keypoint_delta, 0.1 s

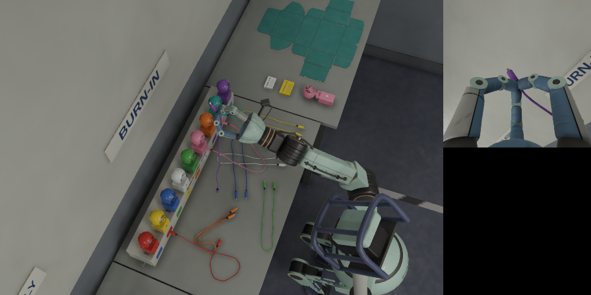R -61 1100 715, -87 -31 37, -28 95 13, 1, tips 0 -6 130, 8 4 132, -9 4 132. Base. Camera 1868, -4 88 47, 100 4 0

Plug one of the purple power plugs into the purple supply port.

R500500500499504501501496499t500505496i488494490m513494490
